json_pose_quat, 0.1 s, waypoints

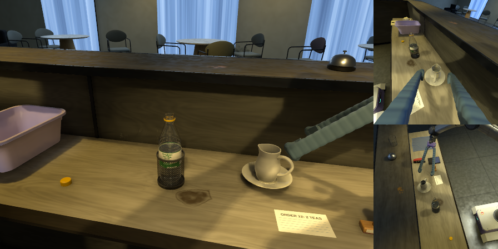R 864 -359 913, 36 61 -71, 87 -50 1, 110. Camera 185 -188 1219, 90 20 -39, 22 -98 1
{"arm": {"position": [0.864, -0.359, 0.913], "rotation": [0.188, -0.800, -0.463, -0.332], "gripper": 0.110}}

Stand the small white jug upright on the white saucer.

{"done": true}
